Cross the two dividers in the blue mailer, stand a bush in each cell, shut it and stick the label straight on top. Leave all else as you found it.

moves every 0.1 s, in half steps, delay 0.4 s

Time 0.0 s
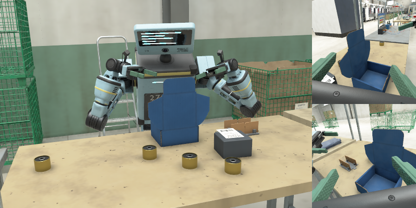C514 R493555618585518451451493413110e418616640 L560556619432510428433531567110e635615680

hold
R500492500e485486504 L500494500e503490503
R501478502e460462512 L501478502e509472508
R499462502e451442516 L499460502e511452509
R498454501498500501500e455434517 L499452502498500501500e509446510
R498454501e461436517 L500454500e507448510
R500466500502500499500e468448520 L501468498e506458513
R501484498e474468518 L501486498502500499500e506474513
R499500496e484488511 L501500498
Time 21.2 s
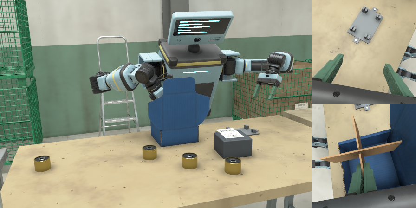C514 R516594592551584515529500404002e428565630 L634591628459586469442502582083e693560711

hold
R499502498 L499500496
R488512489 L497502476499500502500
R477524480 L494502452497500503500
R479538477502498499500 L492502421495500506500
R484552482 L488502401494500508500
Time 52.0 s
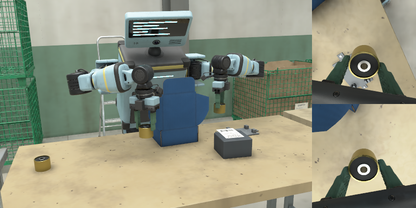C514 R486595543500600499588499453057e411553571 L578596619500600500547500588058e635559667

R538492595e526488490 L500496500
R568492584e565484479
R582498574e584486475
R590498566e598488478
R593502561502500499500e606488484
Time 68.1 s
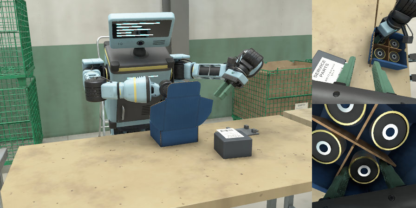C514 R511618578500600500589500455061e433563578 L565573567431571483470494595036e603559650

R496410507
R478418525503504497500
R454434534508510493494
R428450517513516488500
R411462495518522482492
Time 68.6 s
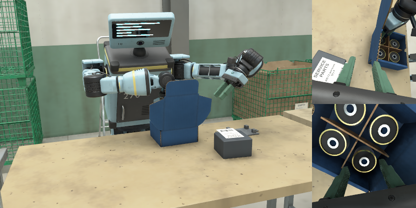C514 R511604579500600500589500455061e433556578 L565573567432571483470494595036e603559650

R408468477520526482500
R414470462520526482496
R426472453519526480500
R438474443519526480496e415510516
R457474429520526482500
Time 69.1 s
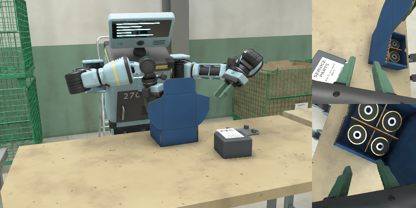C514 R492590580514598511580495440051e408554575 L564573567432571483470494595036e603559650

R476476417520526482496
R492478409519526480500
R499476402517526480497
R504476401517526480500
R506476400517526480500
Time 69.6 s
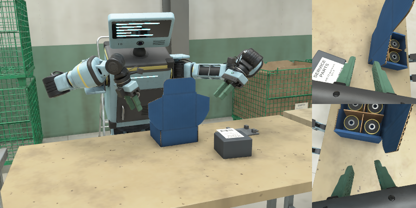C514 R477583563536590523562495421039e389558579 L564573567432571483470495595036e603559650

R508478400518526482500
R508478404516524483500
R508484427513520486500
R506488450507514490500
R503492474
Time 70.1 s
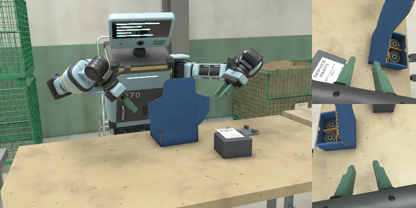C514 R478576535558577527540502408036e398558576 L565573567432571483470495595036e603559650

R502498493500502500500
hold
hold
hold
hold
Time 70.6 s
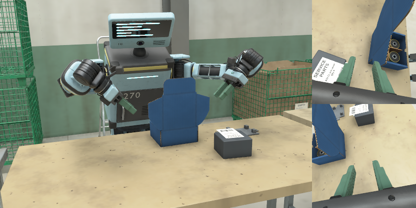C514 R480573524566570526531506405036e408555575 L565573567432571483470494595036e603559650

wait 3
B497502500
B486507501
R499498504 B472514502
B460521502
B454524502
B453524503
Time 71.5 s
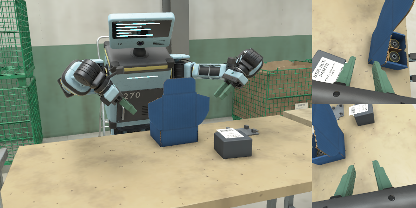C514 R480574525566570526530506405036e408556578 L565574569432571483470494595036e603559652

B459521503
B469516502
B482509501
hold
hold
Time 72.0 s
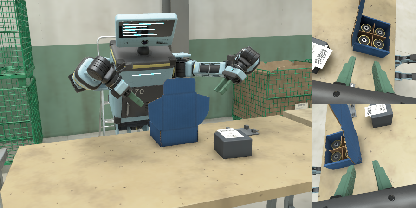C514 R487573553566571526531505405036e413556603 L571573598432571482469495595036e608559680

hold
hold
hold
hold
hold
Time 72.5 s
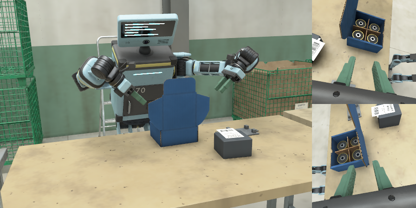C514 R487574557566570526531506405036e414556608 L572573601432571482469494595036e609559685

hold
hold
hold
L489500478
L478500452
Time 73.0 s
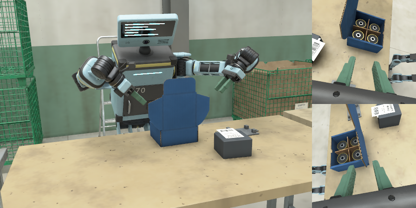C514 R487573557566570526532506405036e414556608 L572573602432571482469494595036e609559685

L465500431
L460500420
L465500431
L476500453
L489498476
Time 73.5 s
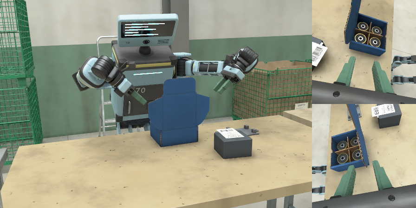C514 R487573558566570526532506405036e414556608 L567573593431571482469494595036e602557676

hold
hold
L502502499498500501500
hold
L500500500
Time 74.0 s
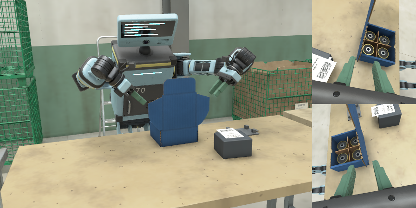C514 R487573558566570526532506405036e414556608 L562573582432571482469494595036e591554666

hold
hold
R512512507500500500494 L486510489500502500494
R525524514500500500488 L474520481499504498488
R531532514 L467528478
R531532512500500500496 L466530483500502500496
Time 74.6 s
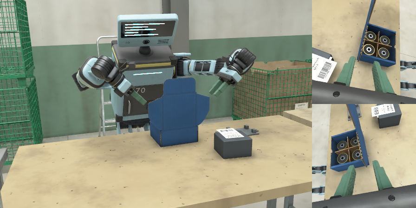C514 R487573558566570526532506405036e414556608 L562573582431570482469495595036e591555666

R529530513 L470530490
R524522510 L477526494
R512512505 L489514497
R504504501 L496504499
hold
